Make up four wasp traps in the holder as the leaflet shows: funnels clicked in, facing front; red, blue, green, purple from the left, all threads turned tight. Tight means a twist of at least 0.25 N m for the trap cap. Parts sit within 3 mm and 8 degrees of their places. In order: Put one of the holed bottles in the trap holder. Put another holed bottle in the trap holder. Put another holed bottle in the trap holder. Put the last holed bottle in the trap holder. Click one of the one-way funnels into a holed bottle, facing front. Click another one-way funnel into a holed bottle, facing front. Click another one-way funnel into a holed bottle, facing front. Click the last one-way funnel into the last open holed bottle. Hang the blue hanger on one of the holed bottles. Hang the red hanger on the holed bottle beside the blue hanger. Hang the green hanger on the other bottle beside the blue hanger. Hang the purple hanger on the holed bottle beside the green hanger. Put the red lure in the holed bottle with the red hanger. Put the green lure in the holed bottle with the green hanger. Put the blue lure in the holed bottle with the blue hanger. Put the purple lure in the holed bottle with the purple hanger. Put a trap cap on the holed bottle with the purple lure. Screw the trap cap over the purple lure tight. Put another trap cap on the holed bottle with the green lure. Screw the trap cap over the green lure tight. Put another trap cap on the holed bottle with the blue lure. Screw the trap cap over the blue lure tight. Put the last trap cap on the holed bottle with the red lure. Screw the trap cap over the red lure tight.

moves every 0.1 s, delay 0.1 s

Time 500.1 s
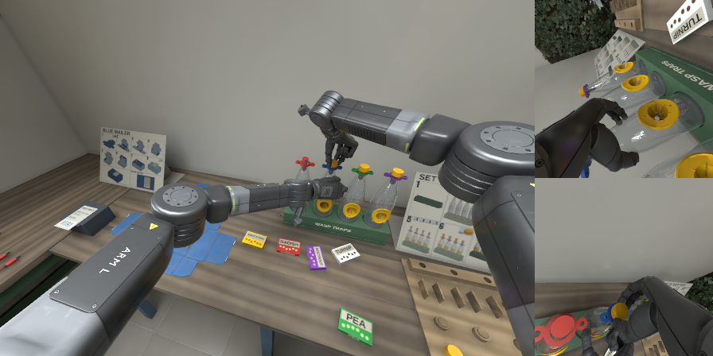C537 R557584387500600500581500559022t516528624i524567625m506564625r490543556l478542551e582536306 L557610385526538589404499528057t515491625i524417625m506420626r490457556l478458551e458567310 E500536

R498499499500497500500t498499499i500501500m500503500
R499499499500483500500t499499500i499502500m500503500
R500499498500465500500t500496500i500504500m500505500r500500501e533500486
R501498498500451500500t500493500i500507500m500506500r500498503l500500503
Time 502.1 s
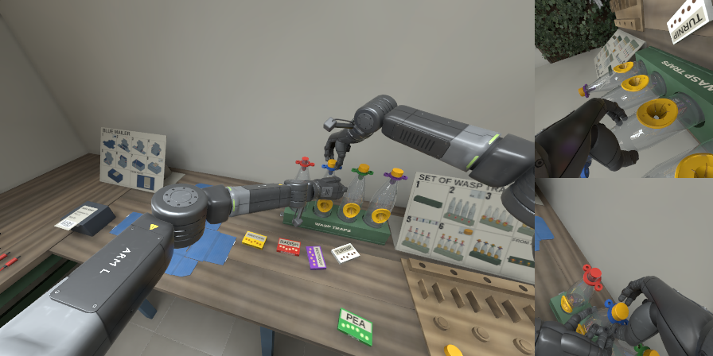C537 R557584387500600500485500599039t515520624i524573625m506574625r490541566l479539560e603542296 L557610385526538589404499528053t516488624i523419625m507422625r490457556l478458551e458568311 E500536

Rt500512500i500489500m500488500
Rt500505499i499498500m500498499l500500499
Rt502516495i498495498m499495497r500500498l500500498
Rt503528489i498489496m499489494r500500497l501500497
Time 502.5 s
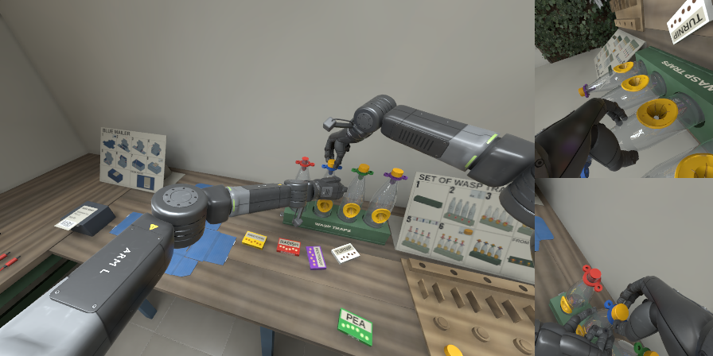C537 R557584387500600500485500599025t515526624i524567625m506566625r490541566l478539559e603542296 L557610385526538589404499528053t516488624i523419625m507422625r490457556l478458551e458568310 E500536

Rt504531487i498484494m499485493r500500497
Rt504531487i498482494m500483493r500500497l501501497
Rt503530488r500500497
Rr500500497l501501498
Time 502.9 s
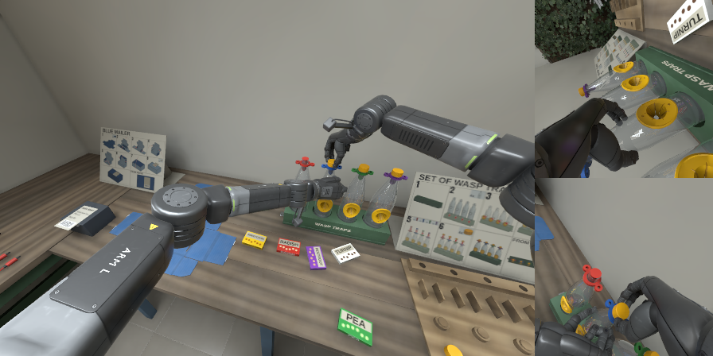C537 R557584387500600500485500599022t515530624i524566625m506566624r490540562l479540556e603542296 L557610385526538589404499528053t516488624i523419625m507422625r490457556l478458551e458568310 E500536

Rr500500497l500500498
hold
R498498499500505500500t503531487r500501497l500500498
R498497499500512500500
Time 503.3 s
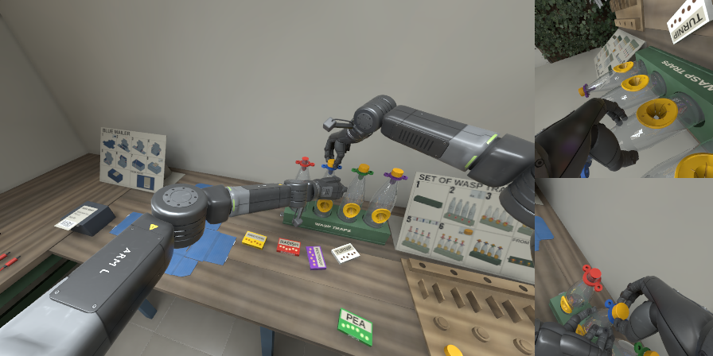C537 R557584387500600500485500599022t515529624i524566625m507566625r490540559l479540553e603542296 L557610385525538589404499528053t516488624i523419625m507422625r490457556l478458551e458568310 E500536

R498497498500517500500
R499498498500518500500t505531487r499501499l500501499e491491505 Lt501467493i499517498
R499498498500518500500
R499498499500519499500
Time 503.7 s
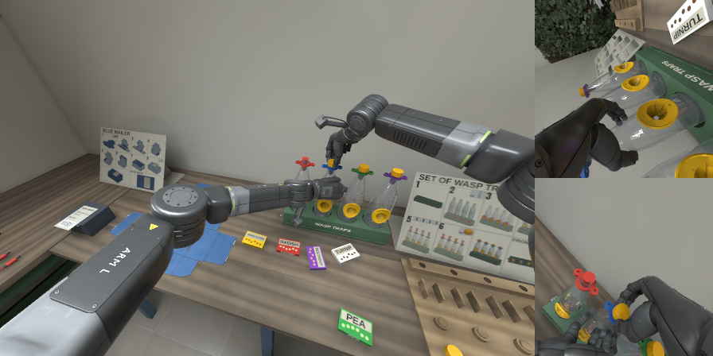C537 R557584387500600500506500600021t511529623i524564625m507566625r490542557l479541552e601540297 L557610385526538589404499528053t515488624i523420625m507422625r490457556l478458551e458568310 E500536

R498498499500519500500t510532487i497485495r500501499l500501499
R499498499500519500500
R499498499500519500500t514532487m498482492
R499498498500519499500
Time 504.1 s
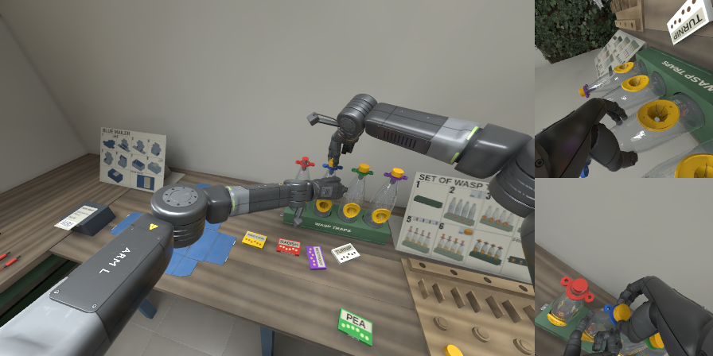C537 R557584387499600500530500596021t507529623i524563624m507567625r490543556l478542551e598537299 L557610385526538589404499529055t513490624i524419625m507420625r490457556l478458551e458568310 E500536

R499498498499516499500t517532487m498481492 Lt505466493
R499498498499511500500
R499498499500508500500t519532487m499483493
R499499499500499500500 L499499499500500500500
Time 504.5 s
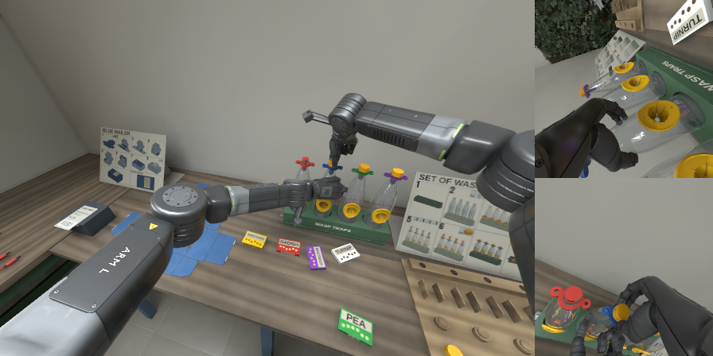C537 R557584387499600500546500589020t506530623i525563625m506566625r490543556l478542551e594537301 L557610385527538589404500529057t513491624i524419625m507420625r490457556l478458551e458567310 E500536

Rt521533486
R499498498
hold
Rt520533485i496484494
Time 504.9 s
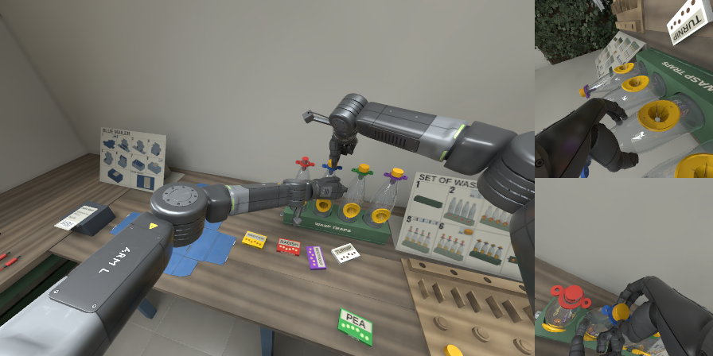C537 R557584387500600500543500590020t508529623i525564625m506565625r490543556l478542551e594537301 L557610385527538588405500530057t514492625i524419625m507420625r490457556l478458551e458567311 E500536

R499498499500500500500
R499498499500495500500 Lt505464493i498517498m499514497
R499498499500490500500
R499498499500487500500
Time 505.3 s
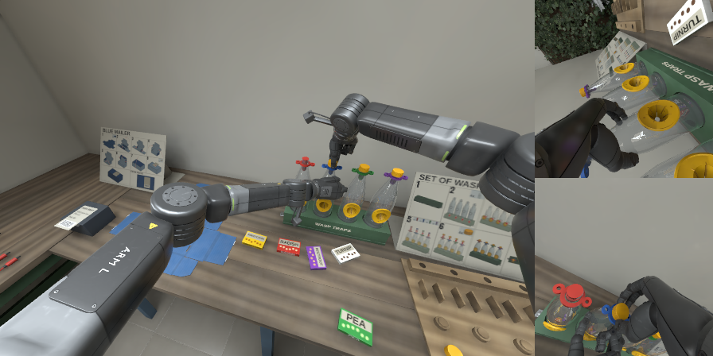C537 R557584387500600500539500592021t512529624i525565625m506565625r490543556l478542551e595537300 L557610385528538588405500530057t514492625i524418625m506420625r490457556l478458551e458567310 E500536

R499498499500486500500
R499498499500486500500t509532486
R499498499500487500500t505523492i498487496m500490496
R498498498500491500500t500507498i499496499m500498499
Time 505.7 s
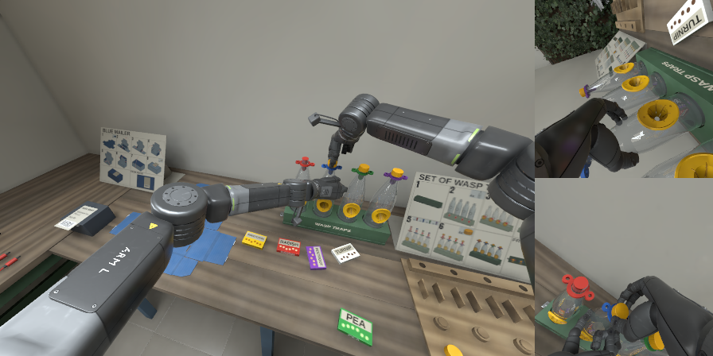C537 R557584387500600500521501598021t522529624i524565625m505564624r490543556l478542551e598539299 L557610385527538588404500529057t515492625i523418625m506420626r490457556l478458551e458567311 E500536

R498498498501495500500t497500500i500501500m500502500 Lt503474497i499513499m500510498
R498498499501497500500t498499500i500501500m500503500 Lt501492500i500504500m500503500
R499498499500498500500t498499500i500501500m500502500 L499499498t500501500i500499500m500499500
R499498499500498500500t499498500i500502500m500503500 Lt500501500i500499500m500499500
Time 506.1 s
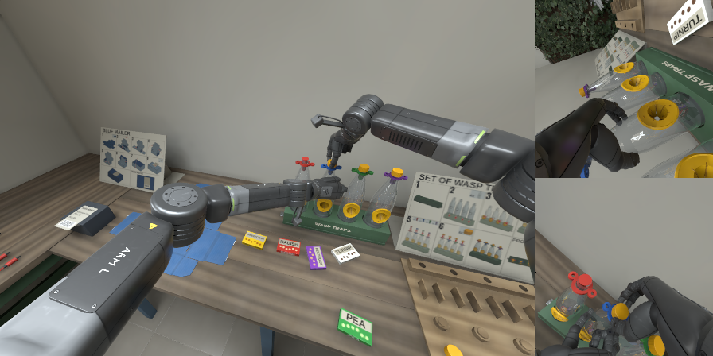C537 R557584387500600500513500599026t521526624i524568625m505566625r490543556l478542551e600540298 L557610385527538589404500529059t515493625i523417626m506420626r490457556l478458551e458567311 E500536

R499498499500498500500t498493500i500506500m500506501r500499502l500499501 Lt500501500i500498500m500498500
Rt497487500i500511500m501511501r500499504l500498504 Lt500502500i500498500m500498500
Rt496490500i500508500m501509500l501497504 Lt500505500i500494500m500493500r500501502l500501501
Rt497495500r500499506l501499505 L498498498t500508500i500489500m500489500r500503503l501502503
